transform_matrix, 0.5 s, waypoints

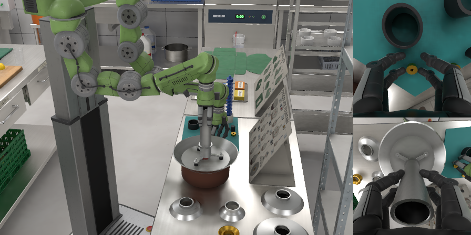R 518 45 269, 0 0 -100, -36 93 0, 27, tips 19 -21 146, 18 22 146, -18 22 146, -18 -21 145. L 453 307 28, 0 0 -100, 39 92 0, 28, tips 18 23 146, 18 -21 145, -18 -21 145, -18 21 146. Base. Camera 1198 -1354 1149, -44 76 -48, 87 49 -3
right matrix: -0.935 -0.355 -0.003 0.518 -0.355 0.935 -0.002 0.045 0.003 0.000 -1.000 0.269; gripper: 0.027; thumb: 0.019 -0.021 0.146; index: 0.018 0.022 0.146; middle: -0.018 0.022 0.146; ring: -0.018 -0.021 0.145
left matrix: -0.922 0.387 -0.005 0.453 0.387 0.922 0.001 0.307 0.005 -0.001 -1.000 0.028; gripper: 0.028; thumb: 0.018 0.023 0.146; index: 0.018 -0.021 0.145; middle: -0.018 -0.021 0.145; ring: -0.018 0.021 0.146
base: 0.000 0.000 0.000

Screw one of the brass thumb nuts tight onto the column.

right matrix: -0.935 -0.355 -0.003 0.517 -0.355 0.935 -0.001 0.045 0.004 0.000 -1.000 0.270; gripper: 0.012; thumb: 0.017 -0.002 0.137; index: 0.021 -0.007 0.133; middle: -0.015 -0.007 0.133; ring: -0.015 0.006 0.133
left matrix: -0.922 0.387 -0.002 0.452 0.387 0.922 0.002 0.307 0.003 0.001 -1.000 0.024; gripper: 0.029; thumb: 0.018 0.021 0.147; index: 0.018 -0.021 0.147; middle: -0.018 -0.018 0.146; ring: -0.018 0.018 0.146
